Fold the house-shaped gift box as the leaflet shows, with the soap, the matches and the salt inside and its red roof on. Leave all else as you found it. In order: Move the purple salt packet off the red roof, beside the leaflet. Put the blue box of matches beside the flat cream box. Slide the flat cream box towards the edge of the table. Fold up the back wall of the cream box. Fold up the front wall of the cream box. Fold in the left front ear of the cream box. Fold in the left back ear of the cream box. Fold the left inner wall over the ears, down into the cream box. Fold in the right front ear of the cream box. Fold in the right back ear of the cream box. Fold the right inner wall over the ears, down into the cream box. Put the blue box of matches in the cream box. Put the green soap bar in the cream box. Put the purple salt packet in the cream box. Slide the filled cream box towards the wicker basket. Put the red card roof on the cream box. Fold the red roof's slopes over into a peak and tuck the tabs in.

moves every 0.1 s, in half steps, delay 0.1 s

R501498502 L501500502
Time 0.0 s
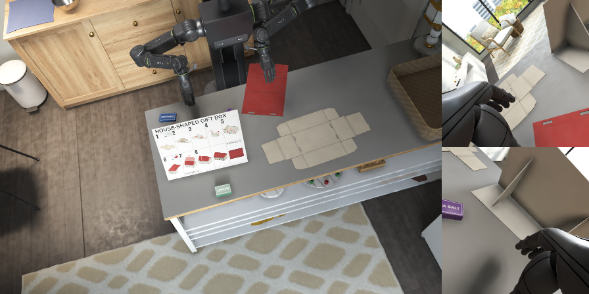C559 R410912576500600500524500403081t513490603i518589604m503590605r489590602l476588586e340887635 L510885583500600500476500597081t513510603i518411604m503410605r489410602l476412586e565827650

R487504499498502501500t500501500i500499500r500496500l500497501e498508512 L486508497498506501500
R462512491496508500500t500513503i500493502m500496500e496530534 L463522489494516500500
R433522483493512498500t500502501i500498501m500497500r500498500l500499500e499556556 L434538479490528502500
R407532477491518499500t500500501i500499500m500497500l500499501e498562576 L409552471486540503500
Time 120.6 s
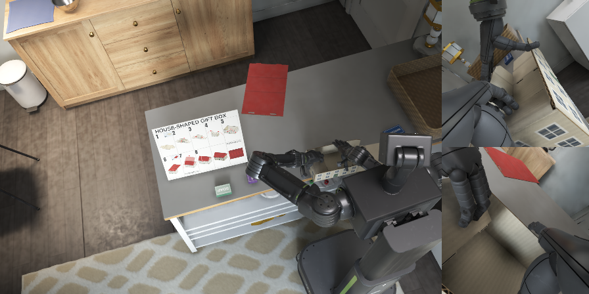C559 R594926477500600497477503597081t514468589i522622579m504634579r485623581l468604571e659897410 L563928472513598512411518457056t513495604i518427605m504426605r489426602l477425591e497837426

hold
Lt500498500i500501500r500501500l500501500
L501506497495504504500t500494500i500505500m500500499r500507500l500506500
L502510495490508508500m500500499r500510500
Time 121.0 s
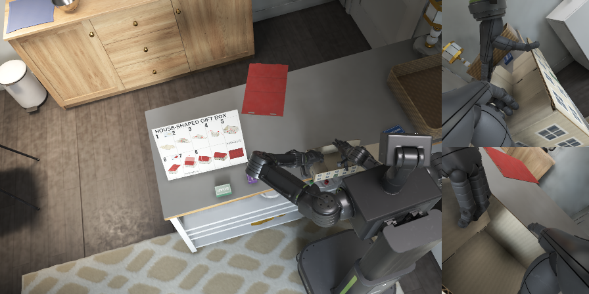C559 R594926477500600497477503597081t514468589i522622580m504634578r485622582l468604571e659897410 L563928472513598512411517457055t513494604i518427605m504427606r489426602l477425592e497837426

L502516493485512512500t500495500i500505500r500505500l500505500
L502520493483514517500t500492500m500502500r500501500
L500524494485514521500r500501500e563450555
L499526496485514523500t501492500i500503500m500503501l500502500e556464544
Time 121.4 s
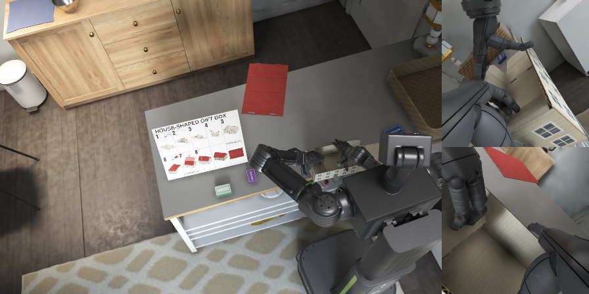C559 R594926477501600497477503597081t514468589i522622580m504634578r485622582l468604571e659897410 L563930471508600505408509461045t512488604i518432605m503428605r489431602l477432592e505831434

L497528497488514524500i500504499m500503500l500502500e545476532
L496530500490514523500t501493499i500505500m500504500r501502500l500503500e537486524
L496530500492514523500t501492499i500506500m500504500r501503500l500503500e531492518
L496530500494512522500t501491499i500506500m500504500r500502500l500503500e531500518
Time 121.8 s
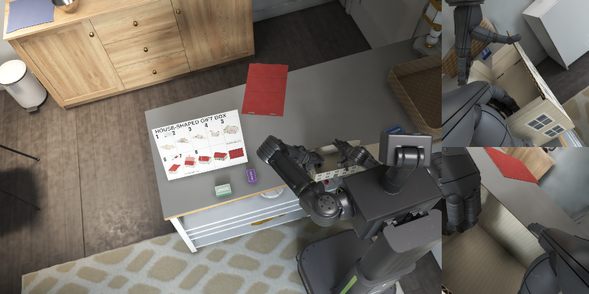C559 R594926477501600497477503597081t514468589i522622580m504634578r485622582l468604571e659897410 L562933470498600499406498467038t513484604i518435605m504431605r489432602l477434592e510829438

L497524499495508519500t500491498i500507499m500504499r500502500l500503500e522496513
L498518501t500490498i500506499m500505499r500502500l500504500
Lt500489497i500506499m500504499
Lt500490498m500503500r500502500
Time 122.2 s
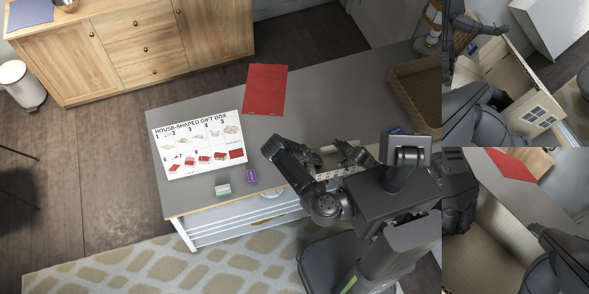C559 R594926477501600497477503597081t514468589i522622580m504634578r485622582l468604571e659897410 L561936470487599496405487473027t513478603i518440605m504437604r490435602l477439592e514830440

Lt500495499i500504499m500501500
Lt499498500i500502500
Lt499499500i500503500r500501500
L500510500t500487497i500509499m500503500r500503499
L497510499t500490498i500507499m500502500r500502500
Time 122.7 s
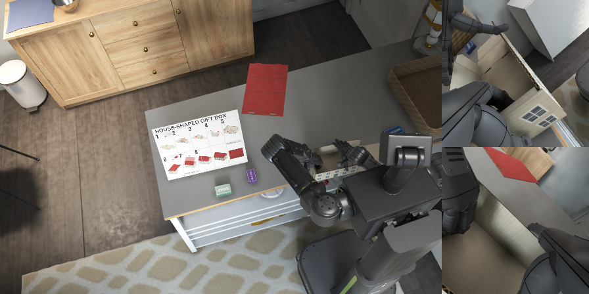C559 R594926477500600497477503597081t514468589i522622580m504634578r485622582l468604571e659897410 L561936470487599496405487473028t513479604i518439605m504437604r490436602l477440592e513831440

L497512499t500496499i500504499m500501500
L495512498
L495514498
L493514498
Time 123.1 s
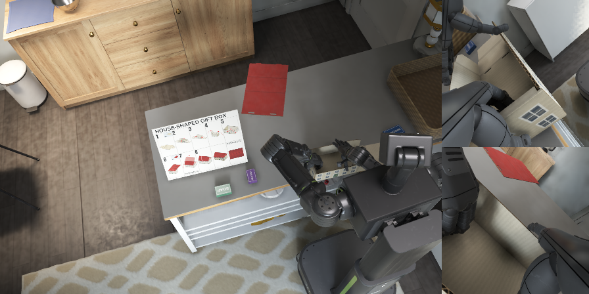C559 R594926477500600497477503597081t514468589i522622580m504634578r485622582l468604571e659897410 L561936470487599496405487473027t513478603i518440605m504437605r490437602l477440592e513831439

L490516497
hold
L490516497
hold
Lt500496500i499504500
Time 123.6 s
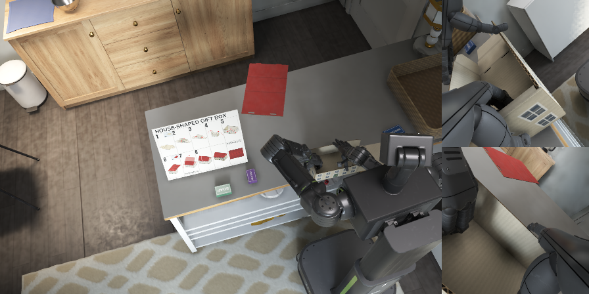C559 R594926477500600497477503597081t514468589i522622580m504634578r486622582l468604571e659897410 L560937470487599496405487473027t513477603i518439605m504436605r490436602l477440592e513831439

hold
hold
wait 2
L490514497502500493500
L490512497505500485500
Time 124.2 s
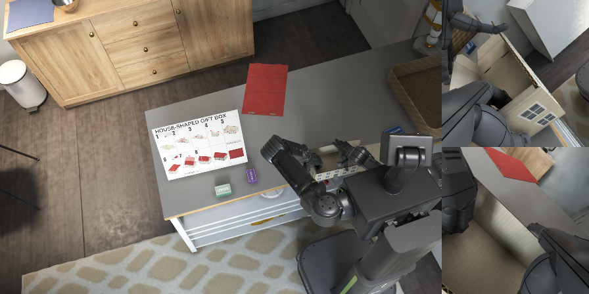C559 R594926477500600497477503597081t514468589i522622580m504634578r486622582l468604571e659897410 L560937470488599497405487473027t513477604i518438605m504436605r490436602l477440592e512831439

L488510496506500476500
L488508496509498473500m500502500
L488506496508498471500t501496499i500506499
L488502496509498473500t501495499m500503500
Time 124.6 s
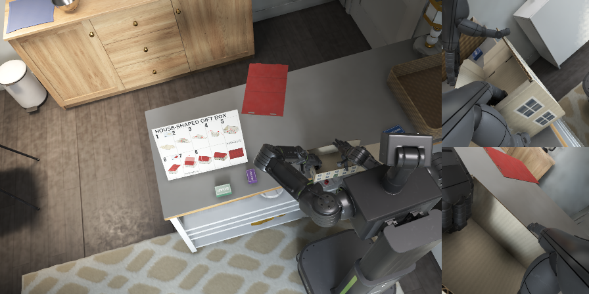C559 R594926477500600497477503597081t514468589i522622580m504634578r485622582l468604571e659897410 L560937470499600500404499473026t513476604i517438605m504436605r490436602l476439592e505837433

L488498498506498478500t501493498i500508499m500504500l501502500
L491494499505500485500t501492498i500509499m500505499r500503499
L494490500t501491498i500510499
L496488501502500495500t501490497i499511498m500506499r500503499l500502500
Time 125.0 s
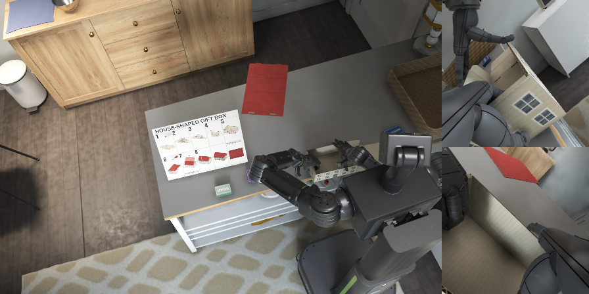C559 R594926477500600497477503597081t515468589i522622580m504634578r486622582l468604571e659897410 L559936469510599503404510473023t513474603i518439606m504438605r490437602l477439592e499845425

L496486500502498495500t501488497m500506499
L496486501t501487496i499512497
L496484501502498495500t501485495i500513497m500506498l500502500
Ri501498502m500495506r499502497 L496484501t501485495i500513497m500507498r500502500l500503500
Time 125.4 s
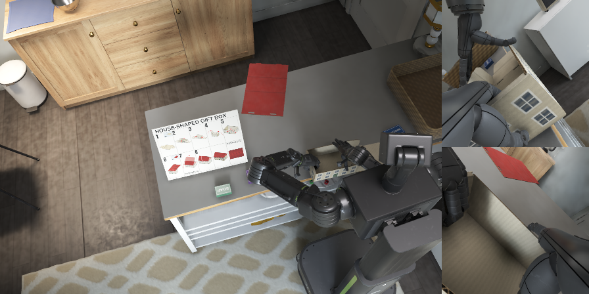C559 R594926477500600497477503597081t514468589i522622580m504634578r486622582l468604571e659897410 L559935469512599503404512473020t513473603i517441605m503439605r490438602l477439592e497845424

Ri501496504r499505493 Lt501484494i500513496m500507498r500503500
Ri502495505m500496505 Lt502482493i500513496l500503500
Ri502493508r499504493 L500494500t502481492m500506498r500502500l500503500
Ri501492509r500499501 Lt502479491i499512496r500503500l500503500
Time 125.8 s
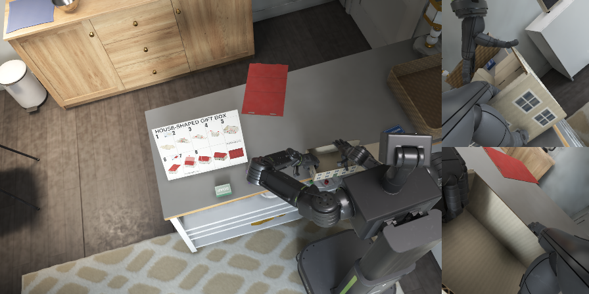C559 R594926477500600497478503597081t514468589i523622580m504629585r485626576l468604571e659897410 L558934470513599504405513473016t513472603i518444605m503442605r490441602l477441592e497844423

Rr500497504 Lt503478491i499513496l500503499
Lt503477490i499513496m500505498r500503499l500504499
Lt503476489i499513496m500506499r500503499
Lt502481492i500510497m500504499r500502500l500502500
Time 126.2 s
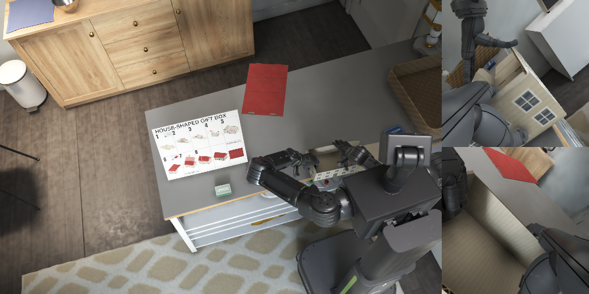C559 R594926477500600497478503597081t513468589i523620582m504629585r485622582l468604571e659897410 L558934469513599504405513473013t513471603i518447605m503445604r489443601l476443591e496844423

L504498500499500503500t501493498i500502499m500501500r500500501l501500500
L507498502498500505500t500501500i500498500m500498500r500498500l500499500
L510500503497500510500t500501500i500497500m500497500r500497500l500498500
Ri499502497 L509502501497498510500t500502500i500497500m500496500r500496500l500497500
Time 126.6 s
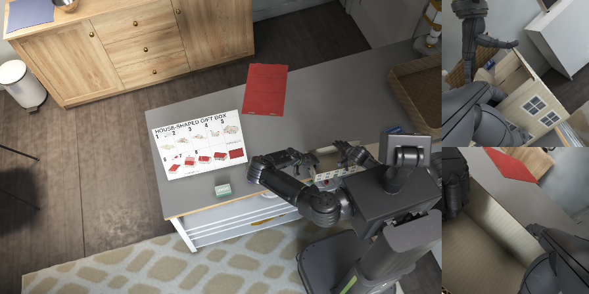C559 R594926477500600497478503597081t514468589i523619583m504629585r485622582l468604571e659897410 L559933470511599503404511473016t513473604i518446605m503444604r489442602l477442591e497842425

Ri498504495 L509506501498500512500t500502500i500497500m500496500r500496500l500496500
Ri497504494 L509508501496500512500t500507500i500494500m500494500r500494500l500494500
Ri498502498r500505493 L510512503494500517500t500509500r500496500
Ri500499501 L512516502492500524500t500509500i500496500m500498500r500499500
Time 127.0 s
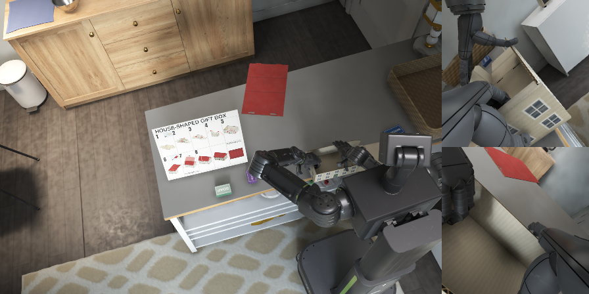C559 R594927477500600497478503597081t514468589i521623578m504629585r485623581l468604571e659897410 L560934470505600502404506473026t513479604i518441605m503439604r489437602l477437591e500840428

Ri501498503r500505493 L510520503492500529500t500504501m500500501
Ri502498503r500499500 L510522503493500531500i500499501
Rr500497504 L505520502495500526500
Ri501498502r500495506 Lt500499500i500499500
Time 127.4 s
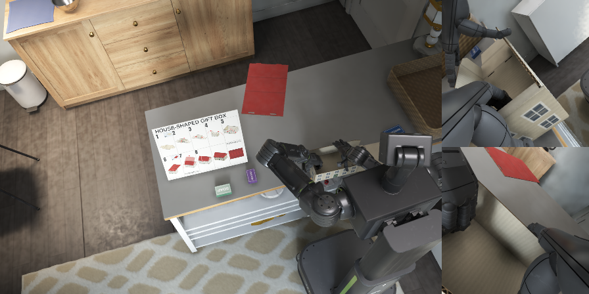C559 R594927477501600496478504597081t514468589i522622580m504629585r485625577l468604571e659897410 L561936470492600497404491473035t513485605i518438605m503437605r489437602l477435591e508834436

Ri501497503
Ri501497503 L502508499
Ri501496503
Ri501496503
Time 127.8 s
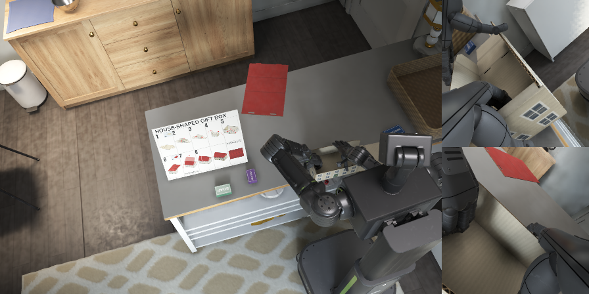C559 R594927477500600496478504597081t513468589i523620581m504629585r485622581l468604571e659897410 L560937470487599497405487473035t513485605i518437605m503437605r489437602l477435591e513831439

Ri501497503 Li500502500r500502500l500504500
L502508499i500504500r500505500l500506500
L499510498t500499500l500506500
L497510499i500504500r500499500l500505500
L497512497i500504500l500505500
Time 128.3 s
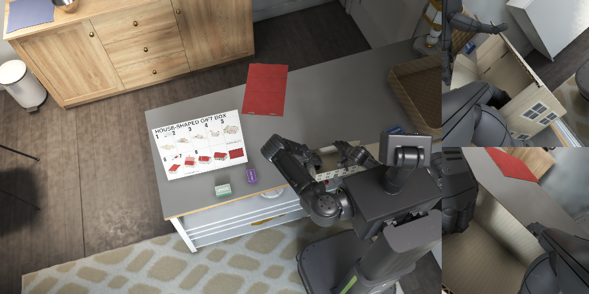C559 R594927477500600496478504597081t513468589i523620581m504629585r485622581l468604571e659897410 L560937470487599497405487473034t513485605i518440605m503438605r489440602l477441591e513831439

L495512498t500492499i500503500m500502500r500501500l500501500
L495514498t501491498r500501500l500499500
L495512498i500502499
Lt500497500i500503499r500501500
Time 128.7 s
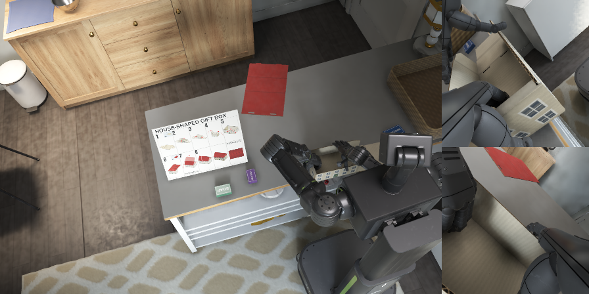C559 R594927477500600496478504597081t514468589i523620581m504629585r485622581l468604571e659897410 L560937470487599496405486473027t513480604i518442605m503439605r489439602l477443591e513831439

Lt499500500
Lt499500500m500501499
Lt500498499i500503499r500501500
Lt500494499i500506499m500503499l500502500
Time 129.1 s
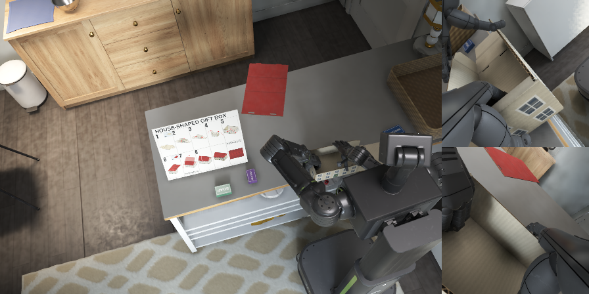C559 R594927477500600496478504597081t514468589i523620582m504629585r485622581l468604571e659897410 L559938470487599497405486473024t513478603i518444605m503440605r489440602l477443591e513832439

Lt500493499m500503500r500501500
Lt500494499i500506499r500501500
Lt500494499i499507498m500503500r500502500l500502500
Lt501494499i499509498m500504500l500502500
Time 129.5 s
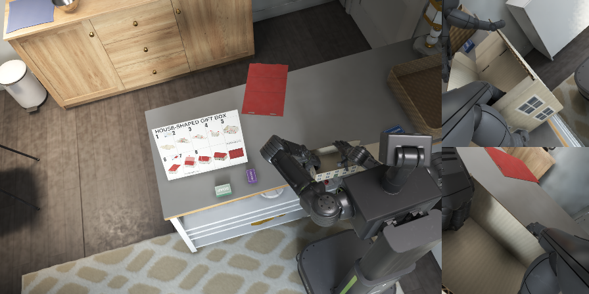C559 R594927477500600496478504597081t514468589i523620582m504629585r485622581l468604571e659897410 L559938470487599497405486473016t513473603i518446605m503443604r489441602l477444591e512832439

Lt501492498i499510497m500504499r500502500l500502500
Lt501491498r500502500
Lt501490497i500510497m500503499
L502504499500500500500t501489497r500502499
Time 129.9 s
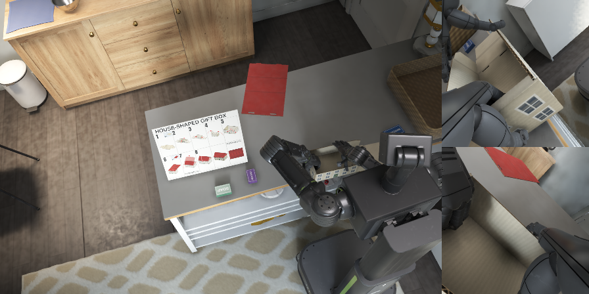C559 R594927477500600497478503597081t514468589i523620582m504629585r485622581l468604571e659897410 L559938470487599497405487473012t513471603i517448604m503445604r489444602l477446591e512832439

L502504499502500493500i500510497m501503499r500502499
L501502497504500483500t501486495i499512496m501505498l500503500
L499500496506500476500t502484494i499513495m500505498
L497498497508500471500t502483494m500505499r500501500
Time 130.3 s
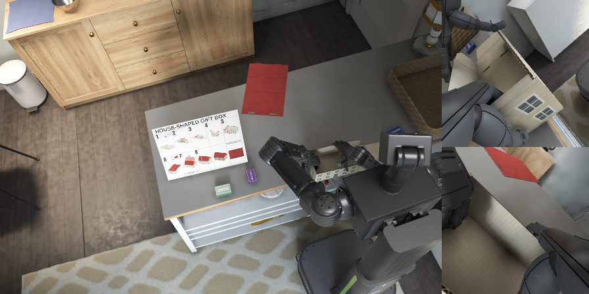C559 R594927477500600496478504597081t513468589i523620582m504629585r485622581l468604571e659897410 L559938470490599497404489473010t513471603i517450604m504447604r489446601l477447591e510833437

L497496497508500471500t503481493l500502500
L496496500510500470500t503481492i500511496m500503499
L496494500508500477500t503480492i500512496m500504499r500501500
L496490500t503478490i500513495m500505498
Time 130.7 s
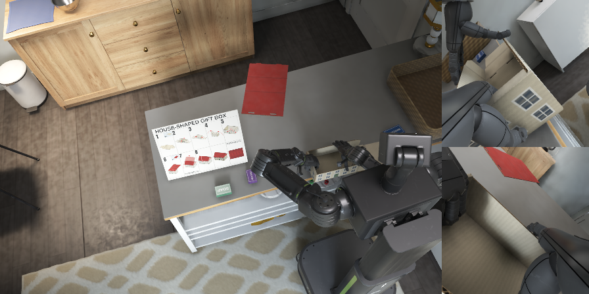C559 R594927477500600497478503597081t512468589i523620582m504629585r485622581l468604571e659897410 L559937469506600501404506473005t512469603i517453604m504451603r490447601l477449592e500844426

L496488500503498490500t503477490i500514494m500506498r500501500l500502499
L498486501502498493500t503475488i499516493m500507497r500502500l500503499
L498486501t504473487
L500484500502498495500t504472486r500502500l500502500
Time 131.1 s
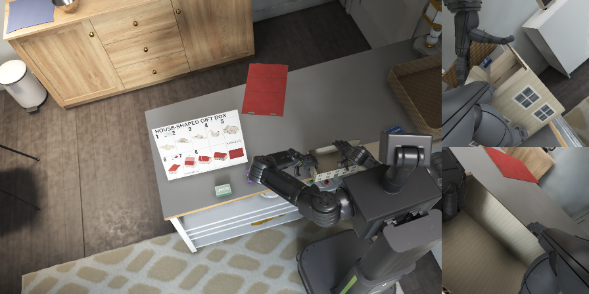C559 R594926477500600497477503597081t512468589i524620581m504629585r485622581l468604571e659897410 L559936469510599503404510473004t513470603i521454604m503452604r490448601l477450591e498844424

L500484500t502470485r500502500
L500486500502500493500t502469483i492515492m501506497r500502500l501502500
L500488500t503467482r500502500
Li494516491r500502499
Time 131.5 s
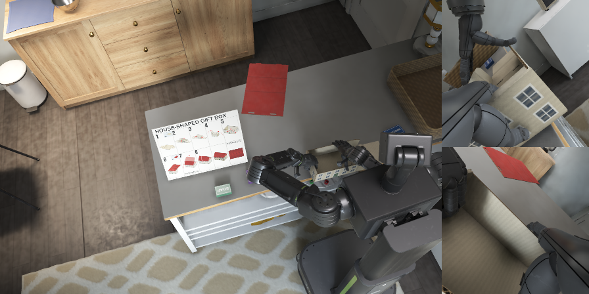C559 R594926477500600497477503597081t512468589i524621580m504629585r485622581l468604571e659897410 L558934470511599504404512473004t514471604i523455604m503453603r490451601l477450592e497844424

L500492500500498496500t504466481i496517491m500506497r500503499
Lt505464480
Lt505463479i499517491m500507497
Lt506463478
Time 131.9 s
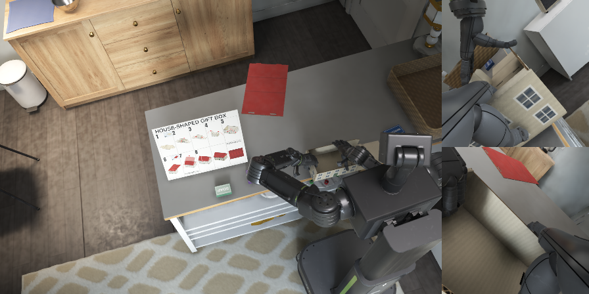C559 R594926477500600497477503597081t512468589i524621580m504629585r485622581l468604571e659897410 L558934469512599503404512474004t513471604i517455604m504454603r489452601l478450592e497843424

L500498500
L502502499500496500500
L503508501499496503500m500507496
L504512500498498507500
L504516500497498508500
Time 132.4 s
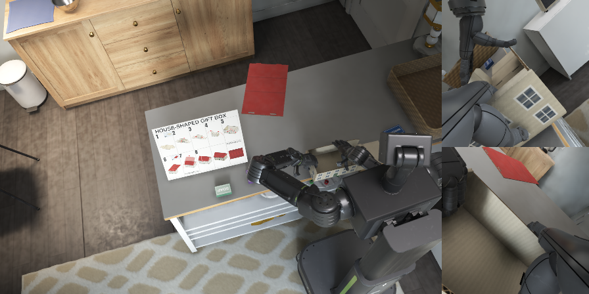C559 R594926477500600497477503597081t512468589i524621580m504629585r485622581l468604571e659897410 L558934470510599503404511473004t513471604i518455604m503454604r489452601l478450592e498843425

L506518500497498510500
L504522500498498512500
L504522500496498512500
L503522501496500512500
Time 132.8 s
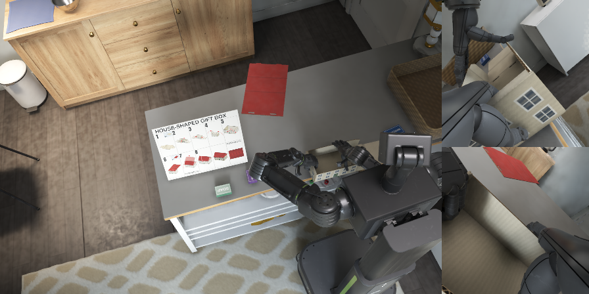C559 R594927477500600497477503597081t513468589i524621580m504629585r485622581l468604571e659897410 L559936470506600502404506473004t513470604i518455604m503453603r489452601l478451592e500842427

Ri497500501r501499502 L502520499497500510500t506465479m501508496l499502499
Ri496498503
Ri496497504
Ri497496505
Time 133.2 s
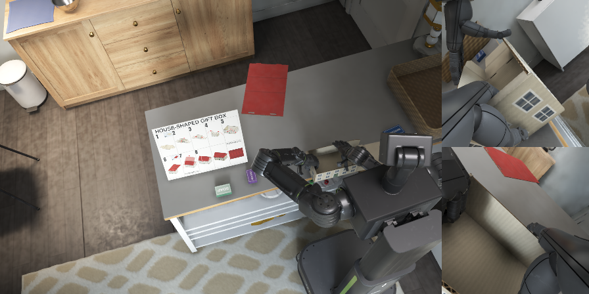C559 R594927477500600497478503597081t513468589i522621580m504629585r485622581l468604571e659897410 L559937470501600501404501473003t512470604i518455604m503454603r489452601l477452591e503840430

Ri498496505r500498502 Lt506463477m501506498l500501500
Ri499495505r500499500
Lt504471486i499513494m501505499
L499516498498498501500t501489496i499505498m500502499r500501500l500501500
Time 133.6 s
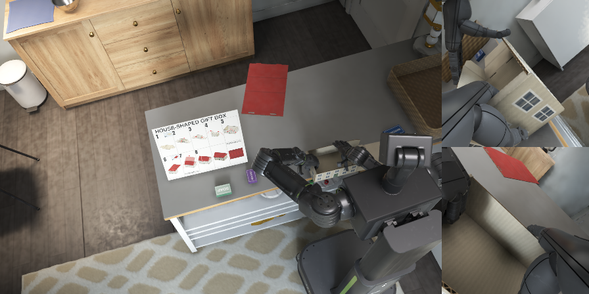C559 R594926477500600497477503597081t513468589i521620582m504629585r485621582l468604571e659897410 L559937470500600501404501473003t512470604i518455604m503454603r489452601l477452591e503840431

Ri502500499r500501500 L499518496t500501500i498500500m499500500r500499500l500499500
Ri503500499 Lt499501500i497498500m499499500r500498500
Ri503500499 L499516496500498500500t500501500i500498500m500498500r500498500l500498500
Ri503499501r500499501 L497512497t500501500i500498500m500498500r500497500l500497500
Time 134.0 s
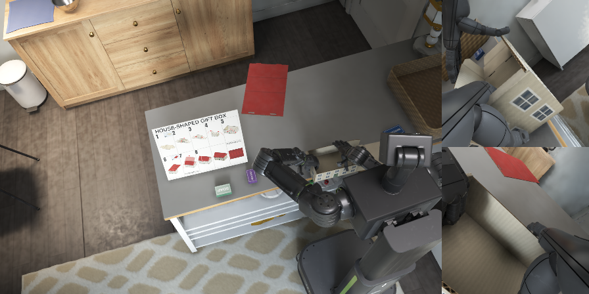C559 R594927477500600497478503597081t513468589i523621580m504629585r485623581l468604571e659897410 L559939470500600500404500472008t512473604i518453604m502452603r489451601l477451591e503841431

Ri501497504r500502497 L497512497500498500500t500505500i500494500m500494500r500494500l500493500
Ri499495506r500504494 L496512495t501512500i499486500m500486501r500490501l500491501
L496514495t501514500i499484501m500484502r500486501l500489501
L496516495497498499500t500509500m501489502r500490501l500489500
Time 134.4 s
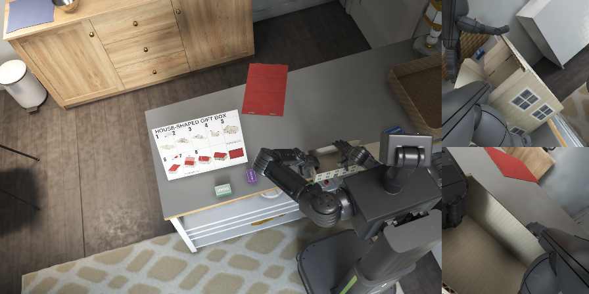C559 R594927477500600497478503597081t514468589i524620581m504629585r485625577l468604571e659897410 L559939470500600501404500472026t513481604i518443605m502442604r489442601l476442592e503841431

Ri497500500r500496506 L496520495l500492499
Ri496501500 L498524494i500498500r500498500
Ri495500501 L498528494l501498500
Ri495499502 L496532495
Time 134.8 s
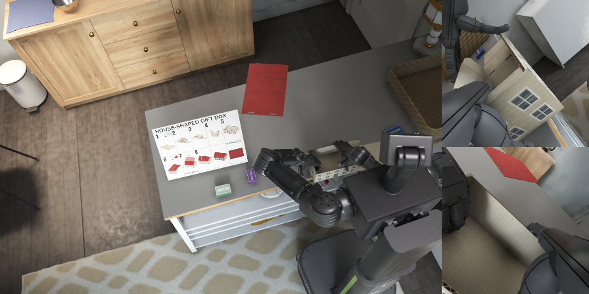C559 R594927477500600497478503597081t514468589i521622580m504629585r485623581l468604571e659897410 L559939470499600502404500471040t512487604i518435605m503434605r489434602l476433592e504841431

Ri498497503r500502497 L496536495
Ri501499501r499504493 L495536493
hold
Ri505498501r500499500
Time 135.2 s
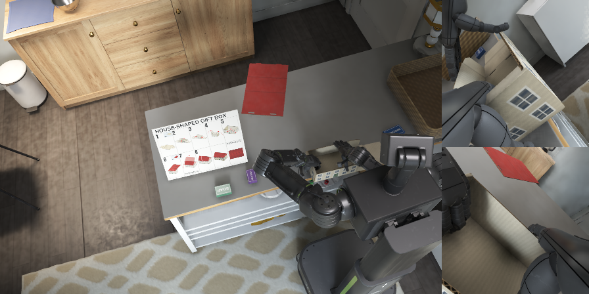C559 R594927477500600497477503597081t514468589i520622580m504629585r485624579l468604571e659897410 L559939470499600504404500471040t512487604i518435605m503434605r489434602l476432592e504841431

Ri507497502r500499501
Ri507495504
Ri505495505r500504494
R497506499i501495506r500505493 L494532491
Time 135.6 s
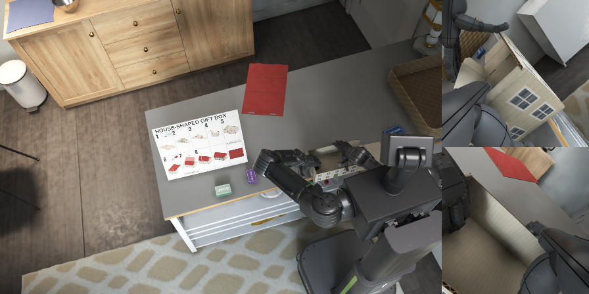C559 R595926477500600497478503597081t514468589i526620580m504629585r485623581l468604571e659897410 L559940471499600504404500471040t512487604i518435605m503434605r489434602l476433592e504842431

R497494497500498500500i498495506 L495520493
R497480493502496499500 L495504493
R501468491507494502500i496500500r500496505 L497490493
R509460490512494502500i495502498 L498474494
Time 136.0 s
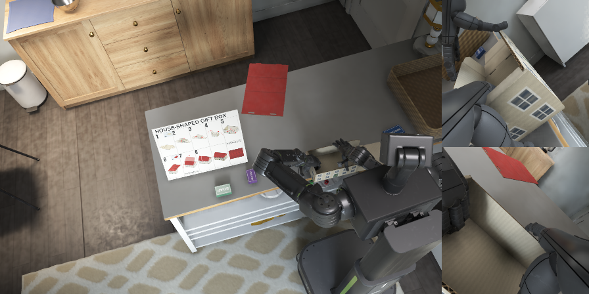C559 R594925477500600498477502597081t513468589i524618583m504629585r485627575l468604571e659897410 L559939470499600503404500471040t512487604i518435605m503434605r489434602l476432592e504841431

R522454491519492503500i497503496r500495506 L500452494
R531454492522492506500i500501499r500498502e538492476 L500430496498500494500
R528466493519494505500i502500500 L502410495500498494500
R517480495 L501402497502498493500
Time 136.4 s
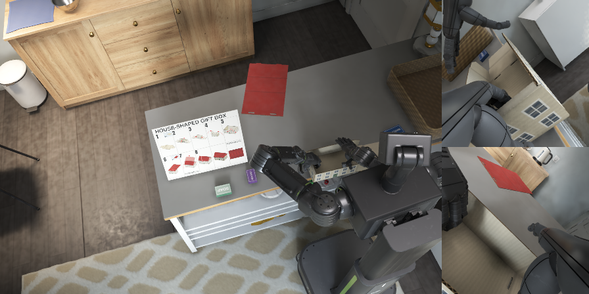C559 R598917476498600508473492596081t513468589i521621581m504629585r485622582l468604571e665896406 L559930470501600501404501471040t512487604i518435605m503434605r489434602l477432592e501833431

R507494497 L501406497502498493500
L500422500502498493500
L502448499
L501472497
